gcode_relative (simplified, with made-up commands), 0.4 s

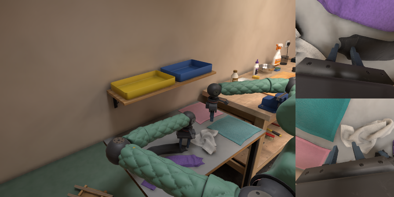R 659 -301 133, 0 0 -100, -64 77 0, 44. L 664 -46 22, 5 9 -99, 56 82 11, 38. Camera -49 678 856, 75 -50 -43, -57 -82 -6

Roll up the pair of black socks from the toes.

T1 G91 G1 X-0.3 Y-0.5 Z0.1
T2 G91 G1 X-0.2 Y-0.6 Z-7.9
